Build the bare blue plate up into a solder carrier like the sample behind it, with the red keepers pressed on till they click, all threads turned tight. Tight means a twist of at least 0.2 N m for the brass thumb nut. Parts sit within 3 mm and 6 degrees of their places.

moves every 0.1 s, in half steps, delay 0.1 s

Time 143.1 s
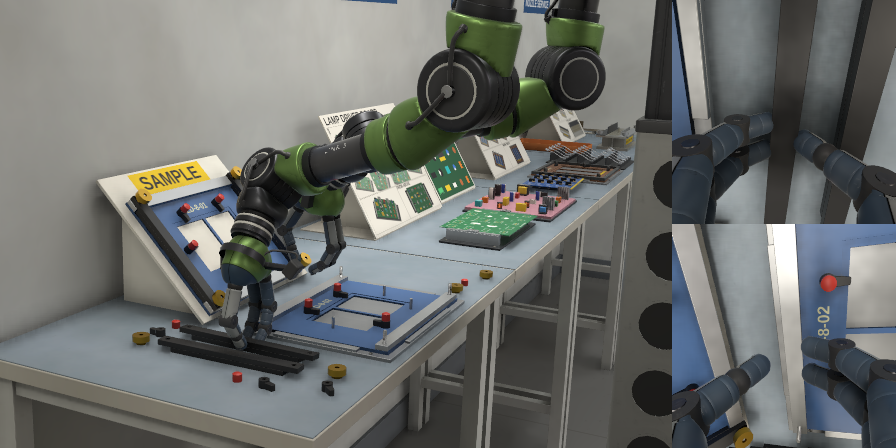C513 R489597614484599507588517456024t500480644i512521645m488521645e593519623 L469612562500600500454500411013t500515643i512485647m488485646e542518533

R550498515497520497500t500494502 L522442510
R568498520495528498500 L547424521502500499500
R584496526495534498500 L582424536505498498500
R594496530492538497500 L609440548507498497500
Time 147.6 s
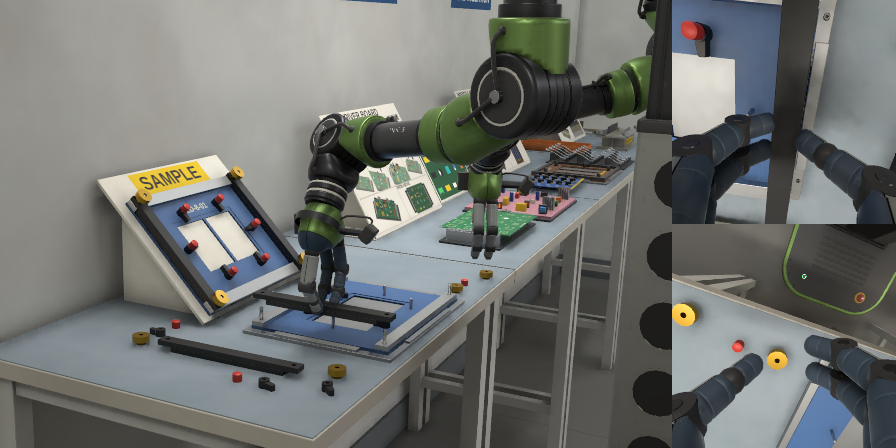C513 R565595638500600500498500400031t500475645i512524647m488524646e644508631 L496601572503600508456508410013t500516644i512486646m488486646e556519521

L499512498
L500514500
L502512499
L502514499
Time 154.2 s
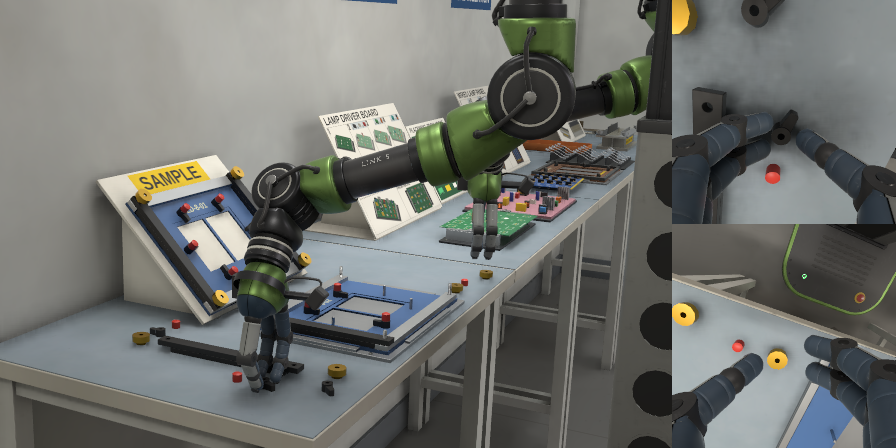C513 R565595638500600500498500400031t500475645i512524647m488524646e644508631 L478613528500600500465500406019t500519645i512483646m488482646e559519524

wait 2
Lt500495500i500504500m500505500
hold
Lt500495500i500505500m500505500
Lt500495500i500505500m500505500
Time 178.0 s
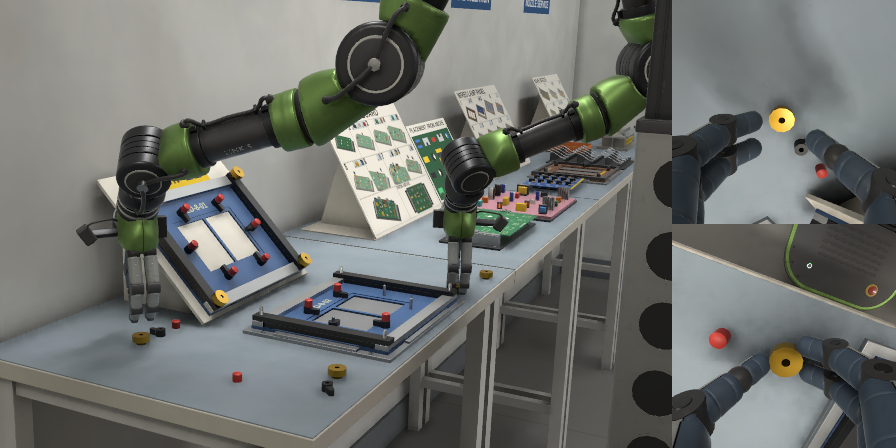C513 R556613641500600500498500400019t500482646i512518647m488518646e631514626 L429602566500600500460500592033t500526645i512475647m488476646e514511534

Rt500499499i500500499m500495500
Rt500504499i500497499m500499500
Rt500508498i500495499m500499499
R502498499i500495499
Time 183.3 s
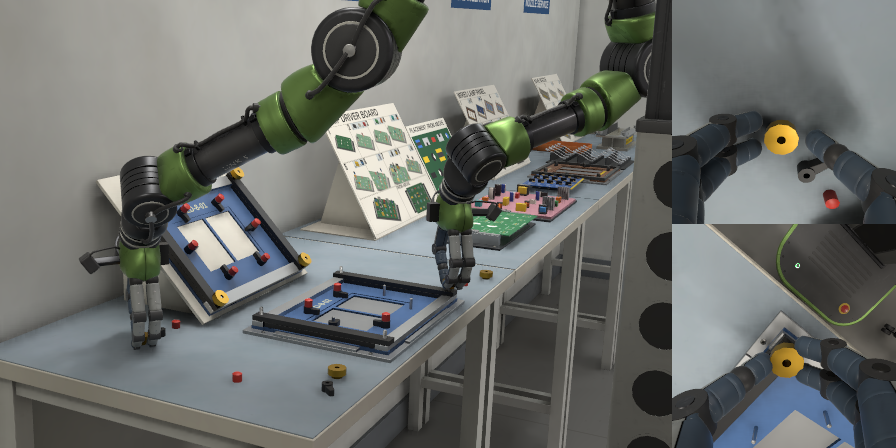C513 R550605622500600500531500405016t500483645i512517647m488516646e628514637 L430613566500600500460500592031t500525646i512476647m488476646e506507535

Rt500497500i500503500m500503500 Lt500495500i500505500m500504500
Rt500496500i500504500m500504500 Lt500495500i500505500m500504500
Rt500493500i500507500m500507500 Lt500495500i500505500m500504500
Lt500500499i500501500m500501500
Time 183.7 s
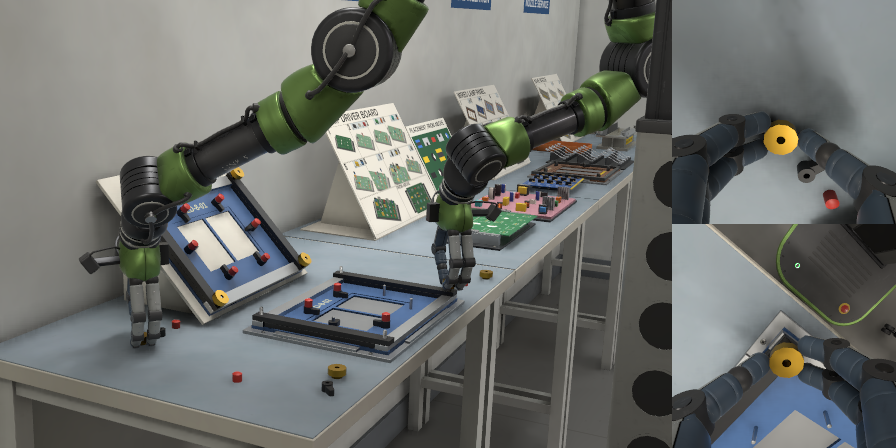C513 R550605622500600500531500405021t500480646i512520647m488518646e628514637 L430613566500600500460500592020t500519646i512482647m488481646e506507535

Ri500503500 Lt500497498i500503498m500502499
Lt500493497i500506497m500504498
Li500506498
R502494499m500501501 L502492499i500505499
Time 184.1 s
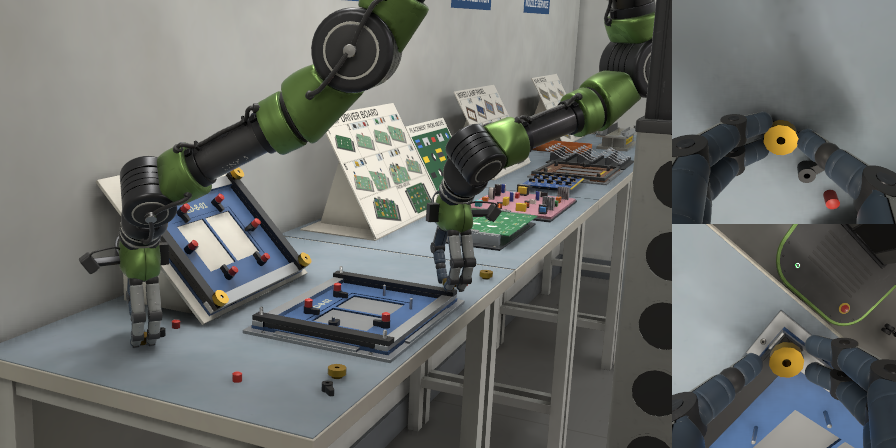C513 R550605622500600500531500405032t500475646i512524647m488523646e628514637 L430613566500600500460500592018t500518645i512483646m488482646e507507535

R502484499 L503482501m500504499
R503462503 L507468501
R508434512500504500500 L512456503500502500500
R518416529500516500500 L530448508500506500500
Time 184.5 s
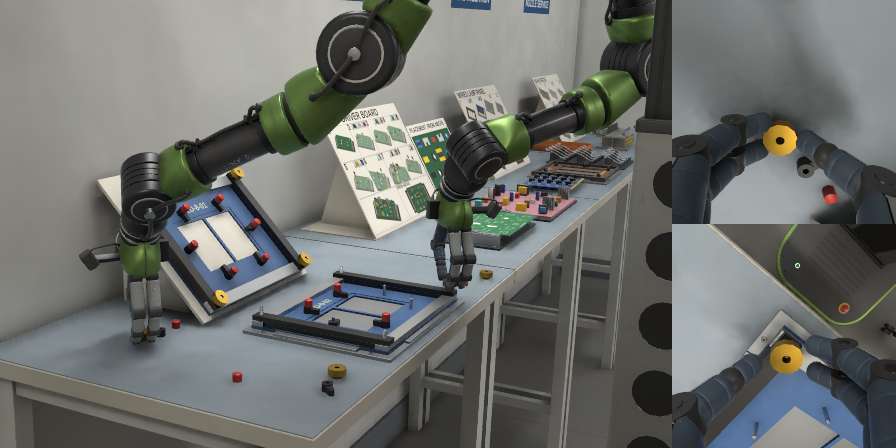C513 R550603622500600500531500405033t500475646i512524647m488525647e629514637 L430611566500600500460500592018t500517645i512483647m488482646e509509535

R534414557500536500500 L556442517500512500500
R546428578500552500500 L584444526500518500500
R553454588500558500500 L610450536500522500500
R553478588502556499500 L630462541500524500500
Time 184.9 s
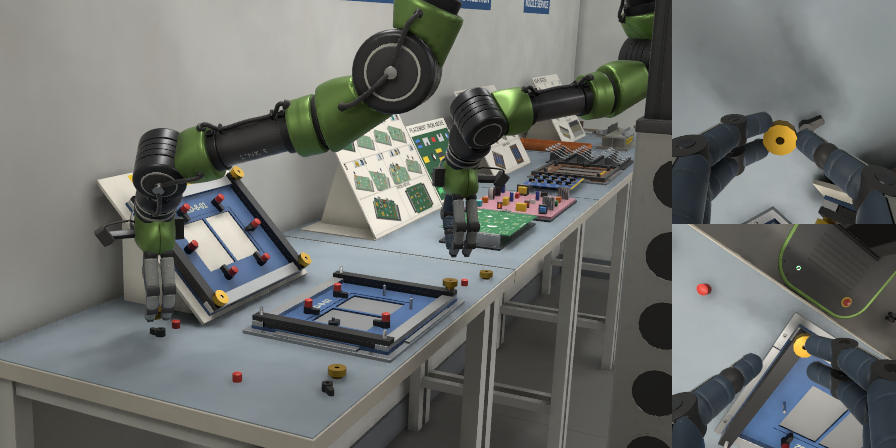C513 R554590630500600499516499401033t500475646i512524647m488525647e637511636 L437602568500600500465500594018t500517645i512483647m488482646e522514533

R549496585502552499500 L640476545499526498500
R546510583502548499500 L639490545499528498500
R543518577502546499500 L629502543499528498500
R542528575502546499500 L612510535500526500500
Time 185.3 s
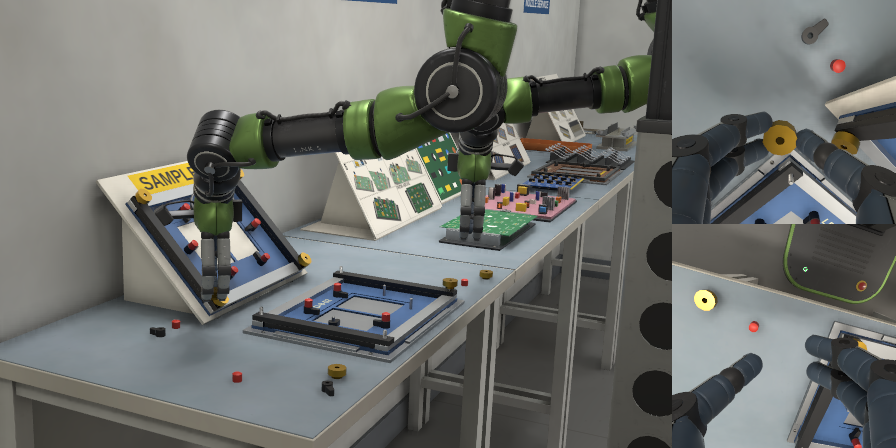C513 R562588644500600499486499401033t500475646i512524647m488525647e643510624 L458597575499600500479500598018t500517645i512483647m488482646e541518530

R542536573502548499500 L589516528502522499500
R540544570502550499500 L561516519502516499500
R537550564502550499500 L535510510502510499500
R532552556502546499500
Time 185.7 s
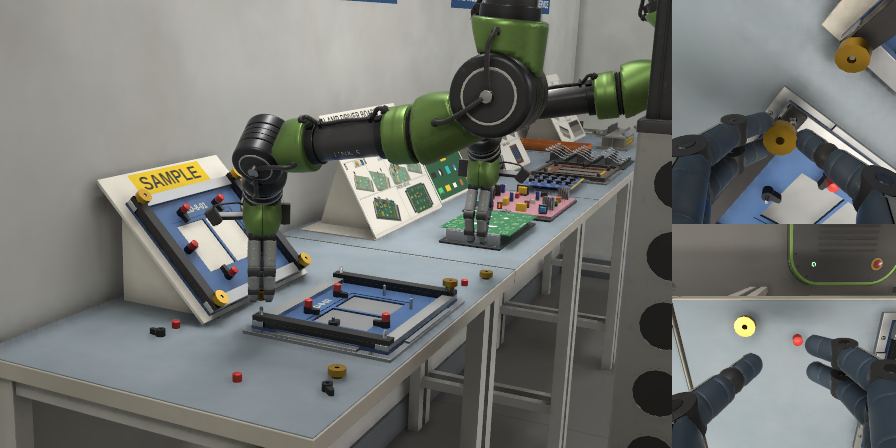C513 R568593656500600499461499408033t500475646i512524647m488525647e638510611 L474599581499600500492500600018t500517645i512483647m488482646e550519527

R527550545502540499500
R519540533502530499500
R513524518502518499500
hold
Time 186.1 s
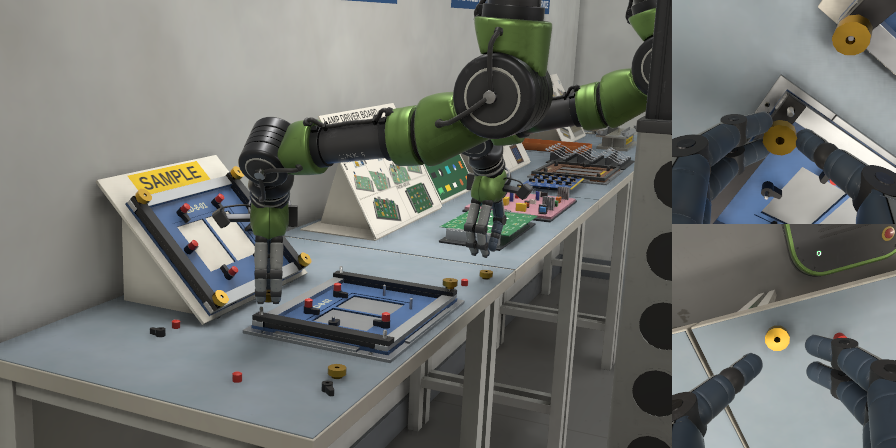C513 R573601664500600499440499420033t500475646i512524647m488525647e629513607 L476600581500600500494500600018t500517645i512483647m488482646e551519527

hold
hold
hold
R500500500 L500500500
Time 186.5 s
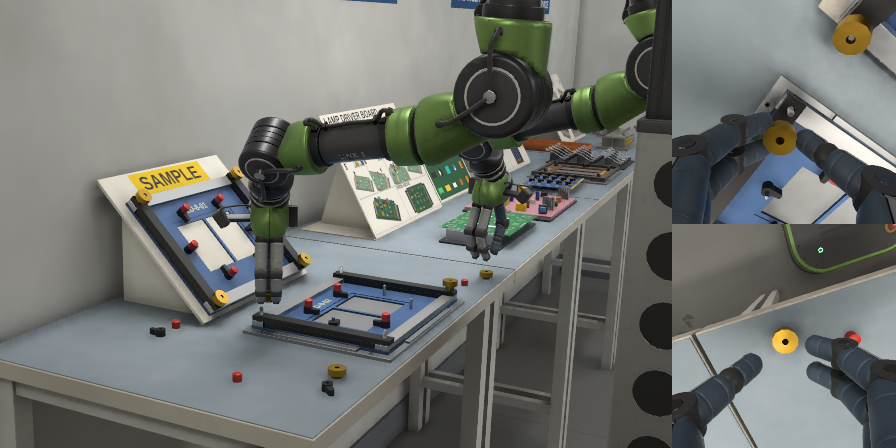C513 R574603665500600500437500422033t500475646i512524647m488525647e628513607 L476600581500600500494500600018t500517645i512483647m488482646e551519527

R500504500 L498500501
R500510500 L495500502
R502512499 L493500503
R502514499 L494500505
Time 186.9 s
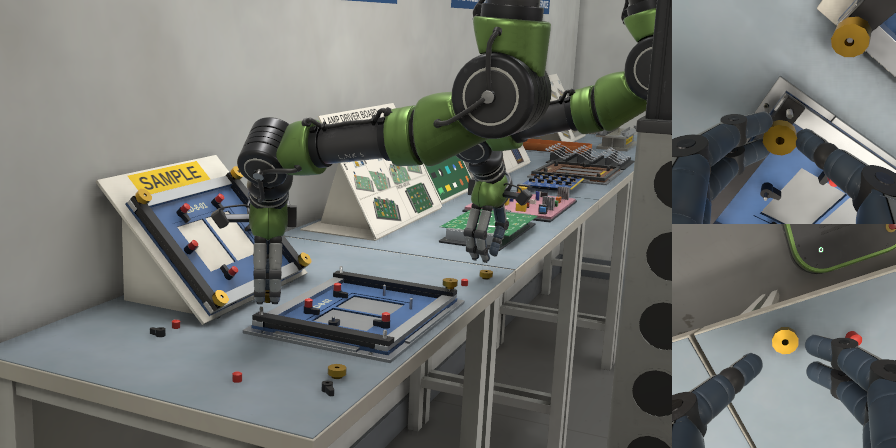C513 R573604665500600500437500422033t500475646i512524647m488525647e628513607 L475600582500600500494500600018t500517645i512483647m488482646e551519527

R502514499 L494500505t500495499i500506498m500505499
R501514497 L494502505
R501514497 L493502503
R501514497 L493504503
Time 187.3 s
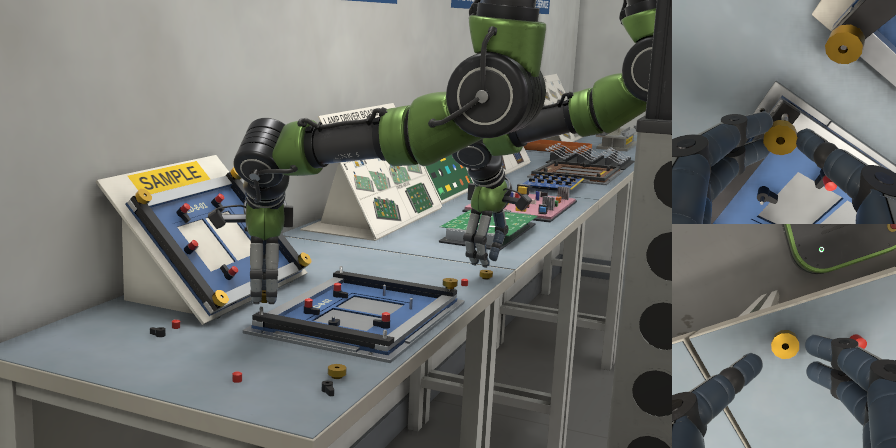C513 R573606665500600500437500422033t500475646i512524647m488525647e627514608 L474601583500600500494500600018t500517645i512483647m488482646e549519528

R502516499 L496506502
R502516499 L498506501
R502514499 L500506500
R502514499 L500508500
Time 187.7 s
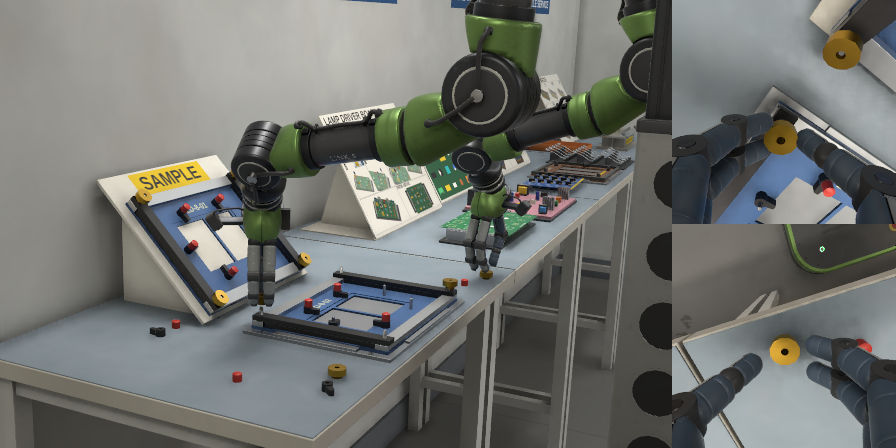C513 R573609665500600500437500422033t500475646i512524647m488525647e626514608 L473602583500600500494500600018t500518645i512483647m488482646e548519528

R502514499 L500508500
R502514499 L500508500
R502514499 L502508499
R502514499 L502508499
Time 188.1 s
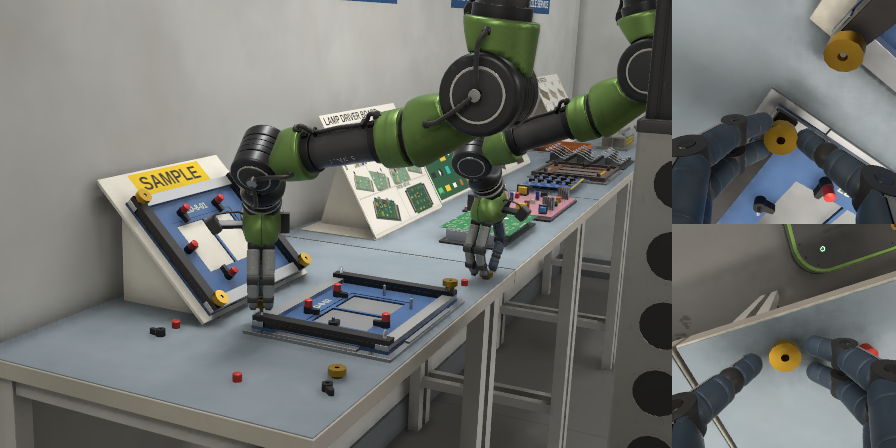C513 R573611665500600500437500422033t500475646i512524647m488525647e625515609 L473603583500600500494500600018t500518645i512483647m488482646e547519529

L502510499
R502506499 L502510499
L502508499
hold
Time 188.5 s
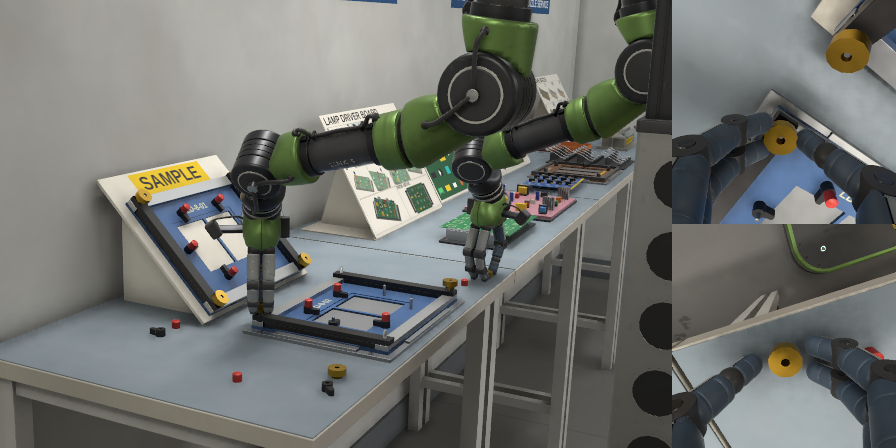C513 R573613665500600500437500422033t500475646i512524647m488525647e625515609 L473605583500600500494500600018t500518645i512483647m488482646e546519529

hold
hold
Rt500506500i500494500m500494500 Lt500497499i500503499m500502499
Lt500499500i500501500m500501500
Rt500506500m500494500 Lt500502500i500498500m500498500
